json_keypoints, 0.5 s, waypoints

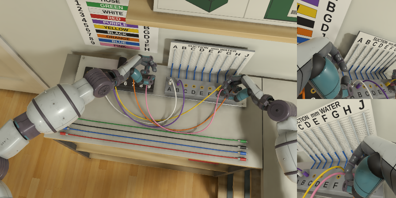R 942 -253 76, -4 79 -61, 100 2 -5, 0, tips 22 49 134, 28 64 136, 9 56 78. L 934 46 143, 1 -83 -56, -100 -2 1, 3, tips 24 -41 133, 27 -75 135, 8 -54 93. Base. Camera 478 -9 1094, 34 6 -94, 16 -99 -1
{"right": {"points": [947.4, -348.3, 148.4, 932.3, -253.2, 76.1, 952.3, -252.8, 75.2], "thumb": [21.9, 48.9, 133.6], "index": [27.9, 64.4, 136.1], "middle": [8.9, 55.9, 77.9]}, "left": {"points": [932.9, 144.6, 210.6, 922.4, 45.4, 142.9, 945.6, 45.7, 142.8], "thumb": [24.1, -41.2, 133.1], "index": [26.9, -75.2, 135.2], "middle": [8.3, -54.4, 92.6]}, "base": [0.0, 0.0, 0.000]}

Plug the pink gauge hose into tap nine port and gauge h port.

{"right": {"points": [949.7, -352.8, 139.5, 934.3, -257.1, 67.9, 954.3, -256.8, 66.9], "thumb": [27.8, 70.8, 119.7], "index": [32.7, 43.6, 120.2], "middle": [8.6, 56.2, 78.0]}, "left": {"points": [934.3, 143.7, 209.4, 923.7, 44.7, 141.4, 947.3, 45.1, 141.3], "thumb": [24.6, -40.8, 133.5], "index": [26.6, -76.3, 135.1], "middle": [8.0, -54.7, 92.4]}, "base": [0.8, 0.1, 0.000]}
